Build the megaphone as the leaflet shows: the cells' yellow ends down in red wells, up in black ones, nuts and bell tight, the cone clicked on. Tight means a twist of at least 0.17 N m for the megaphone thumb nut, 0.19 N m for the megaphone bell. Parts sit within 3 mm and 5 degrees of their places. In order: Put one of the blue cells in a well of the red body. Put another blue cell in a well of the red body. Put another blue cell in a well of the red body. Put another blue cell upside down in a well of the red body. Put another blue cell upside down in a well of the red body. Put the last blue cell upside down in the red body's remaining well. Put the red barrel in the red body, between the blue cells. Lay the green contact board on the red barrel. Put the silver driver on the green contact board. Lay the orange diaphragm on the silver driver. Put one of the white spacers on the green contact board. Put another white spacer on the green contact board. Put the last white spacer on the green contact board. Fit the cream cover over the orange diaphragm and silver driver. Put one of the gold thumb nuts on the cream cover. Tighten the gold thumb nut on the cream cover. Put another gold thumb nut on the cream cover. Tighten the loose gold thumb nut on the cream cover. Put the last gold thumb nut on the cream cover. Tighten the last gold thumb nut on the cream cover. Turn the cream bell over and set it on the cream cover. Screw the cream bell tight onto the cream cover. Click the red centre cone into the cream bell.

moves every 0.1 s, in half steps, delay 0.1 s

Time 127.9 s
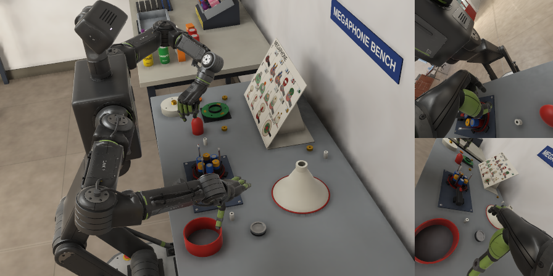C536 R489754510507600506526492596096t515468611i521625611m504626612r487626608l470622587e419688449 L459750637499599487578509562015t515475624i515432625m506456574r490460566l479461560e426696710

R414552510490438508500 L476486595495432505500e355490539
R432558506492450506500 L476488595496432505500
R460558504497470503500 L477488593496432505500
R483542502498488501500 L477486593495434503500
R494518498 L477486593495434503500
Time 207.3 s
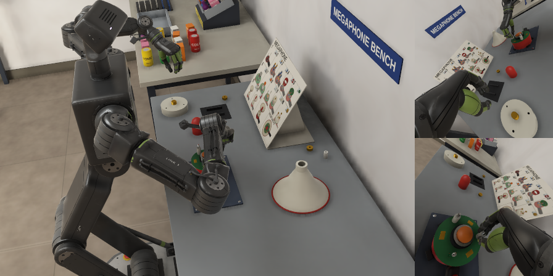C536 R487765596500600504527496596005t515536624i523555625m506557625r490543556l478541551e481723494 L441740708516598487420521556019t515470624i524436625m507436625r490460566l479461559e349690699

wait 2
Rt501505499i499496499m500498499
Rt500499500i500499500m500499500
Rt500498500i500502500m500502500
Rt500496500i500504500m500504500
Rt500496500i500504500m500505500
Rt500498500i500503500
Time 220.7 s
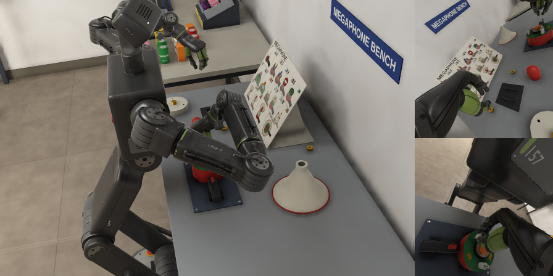C536 R472754583499600500402499517006t515534624i523554625m506557625r490543556l478541551e513723512 L468740712516598487420521556019t515470624i524436625m507436625r490460566l479461559e375689704

R499508498
R499510498
R501510498
R501510498
R499510498
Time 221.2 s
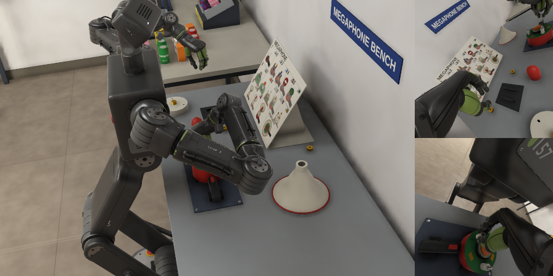C536 R472757583499600500402499517006t515534624i523554625m506557625r490543556l478541551e512724511 L468740712516598487420521556019t515470624i524436625m507436625r490460566l479461559e375689704

R499510498
R501508498
R501508498
R501510498
R499510498
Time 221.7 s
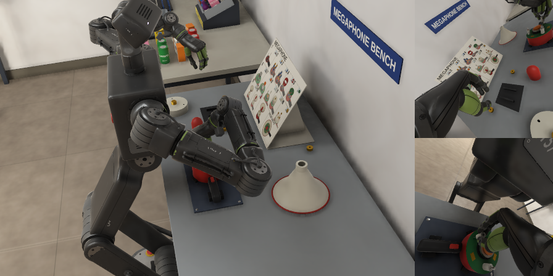C536 R472760583499600500402499517006t515534624i523554625m506557625r490543556l478541551e511726511 L468740712516598487420521556019t515470624i524436625m507436625r490460566l479461559e375689704

R499508498
R499508498
R499510498
R501510498
R501510498
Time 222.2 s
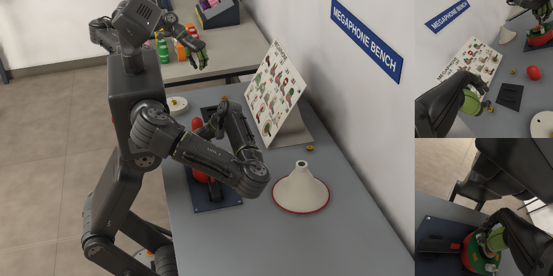C536 R472763583499600500402499517006t515534624i523554625m506557625r490543556l478541551e510727511 L468740712516598487420521556019t515470624i524436625m507436625r490460566l479461559e375689704

R499510498t502510497m500496499
R499508498
R501508498
R501508498
hold
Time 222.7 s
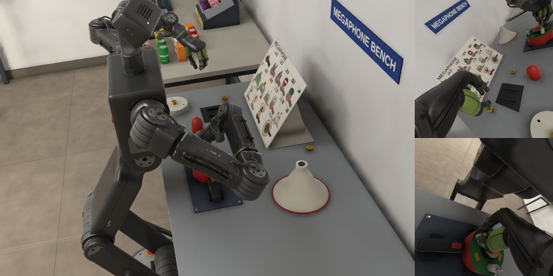C536 R472766583499600500402499518006t515535624i523554625m506557625r490543556l478541551e509728510 L468740712516598487420521556019t515470624i524436625m507436625r490460566l479461559e375689704

R499498498
hold
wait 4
Rt501508497i499496498
Rt500503499i500498499m500498499
Rt500499500i500501500m500501500
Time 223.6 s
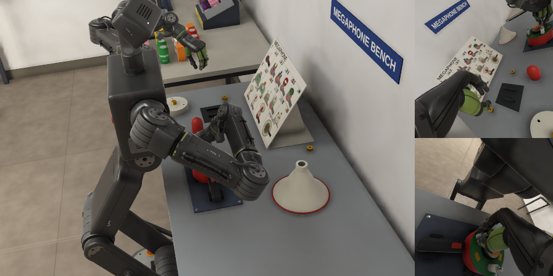C536 R472766583499600500402499517006t515534624i524554625m506557625r490543556l478541551e510728510 L468740712516598487420521556019t515470624i524436625m507436625r490460566l479461559e375689704

Rt500497500i500503500m500503500
Rt500496500i500505500m500505500
Rt501495500i500510500m500507500r500499502l500499503
Rt501498500i500507500m500504500r500498506
Rr500499504l501497504
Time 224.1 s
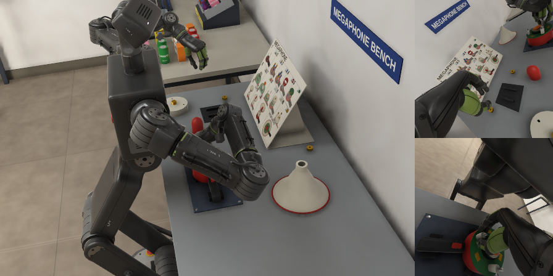C536 R472766583499600500402499517020t515529624i524563625m506564625r490542558l478541554e509728510 L468740712516598487420521556019t515470624i524436625m507436625r490460566l479461559e375689704

R501496498t500501500r500497504l501499504
R501480498r500498504l501499504
R501460498
R501450498r500500502l500500502
R499450498r500500502
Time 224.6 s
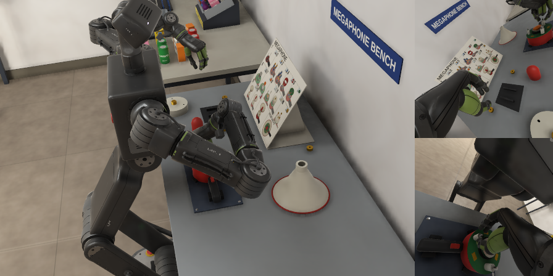C536 R472759583499600500402499517019t515530624i524563625m506564625r490539564l479539559e511725511 L468740712516598487420521556019t515470624i524436625m507436625r490460566l479461559e375689704

R499468498r500501502
hold
hold
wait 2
R520494489502518501500 L485508496504516501500t500511500i500490500m500489500
R544488477503536503500 L467520493506536502500t500512500i500489500
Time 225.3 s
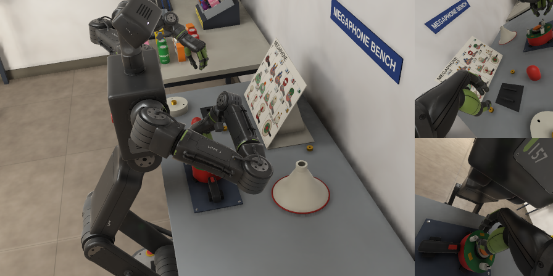C536 R472755583499600500402499519019t515530624i524563625m506564625r490540566l479539559e512723509 L467741712516598487421521557020t515470624i524436625m507436625r490460566l479461559e376690704

R563484465505550504500 L453530489510550503500
R575484460506560502500 L445534487511560505500
R579482459508566502500 L440538486511564505500
R579482459508566502500 L439542488511566505500
R578482459508566502500 L439544490511566505500
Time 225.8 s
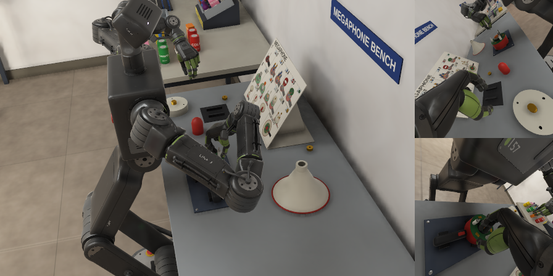C536 R492750574498600507425494566019t515530624i524564625m506564625r490540566l479539559e499718483 L453750709508599490459512591041t515482624i524425625m507425625r490460566l479461559e379690706

R579482459508566502500 L439546490513566506500
R579482459506566502500e448464440 L439554488513564506500
R578482459506564502500 L445560487511558505500
R580482458508566502500 L463560490507540504500
R582482458508566502500 L483554495503520503500
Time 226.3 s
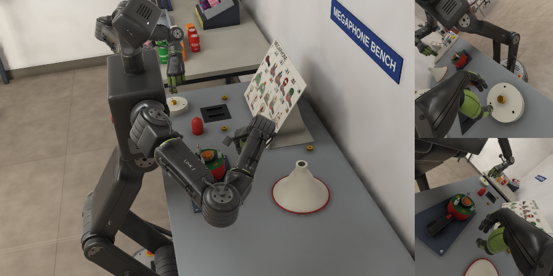C536 R514745563503599514478487597019t515530624i524564625m506564625r490540566l479539559e485709467 L438765707501600498515501599042t515482624i524425625m507425625r490460566l479461559e382689708

R579482459508566502500 L494532498502508501500
R579482461508566502500
R577482461506564502500
R573482462506560502500
R560484471506550502500
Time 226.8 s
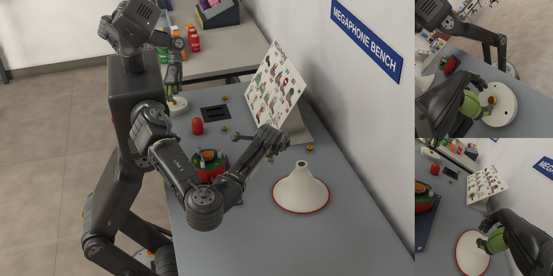C536 R535740553509598517537480591019t515530624i524564625m506564625r490540566l479539559e478704462 L436771706500600500521500598042t515482624i524425625m507425625r490460566l479461559e384689709

R543490481504536501500
R522494489502520499500
hold
hold
hold
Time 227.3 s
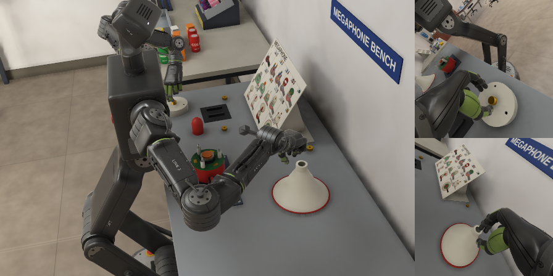C536 R543738549513597518557478579019t515530624i524564625m506564625r490540566l479539559e478704462 L436771706500600500521500598042t515482624i524425625m507425625r490460566l479461559e384689709

R501500498
L500502500t500494500i500505500m500505500
L501516502500498500500
L501528502t500494500i500505500m500505500
L502534501t500495500i500505500m500505500
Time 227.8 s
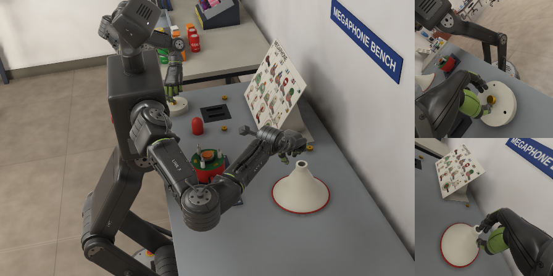C536 R543739549513597518557478579019t515530624i524564625m506564625r490540566l479539559e478704462 L436775707500600499520501598031t515476624i524430625m507430625r490460566l479461559e386689710

L502530501t500496500i500505500m500505500e514510508
L500516500t500496500i500505500m500505500e507510504
L499504498500500500500t500495500i500505500m500505500
Li500505500m500505500
Lt500499500i500505500m500505500
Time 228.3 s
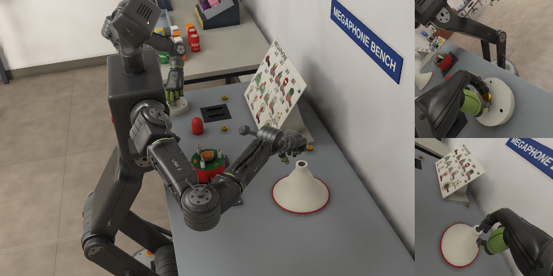C536 R543739549513597518557478579019t515530624i524564625m506564625r490540566l479539559e478704462 L437779707500600500520500598019t515472625i524438626m507438625r490460566l479461559e387691711

L498502499i500505500m500505500
Lt501493498i499502499m500502499
Lt501484496i499504498m499504497r500500498l500500498
Lt502477493i498508497m499507496r500500497
Lt502478493m499508496l501500497
Li498510496m500509496r500500497
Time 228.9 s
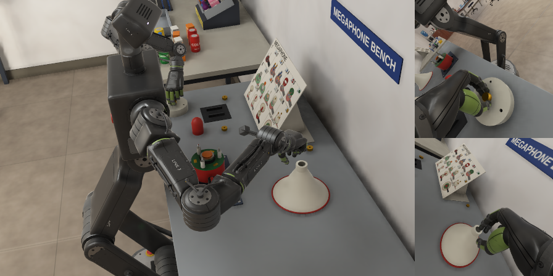C536 R543739549513597518557478579019t515530624i524564625m506564625r490540566l479539559e478704462 L437779707500600500520501598015t514470624i524439625m506439625r490460563l479461557e387691711

Lr500500497l501499498
Ll500500498
L499496498i499510497r500500497l500500498
L499478498
L501454498r500499497l500499498
L503438488500504500500
